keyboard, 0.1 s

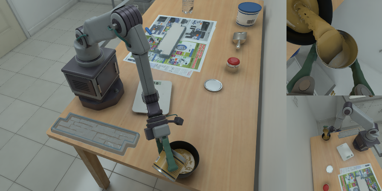R 29 627 293, 20 64 -74, 24 -77 -59, 83. Camera 750, -6 73 68, 100 8 0

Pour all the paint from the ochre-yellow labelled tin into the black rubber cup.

> d2 w1 k2 q1 j2 x14
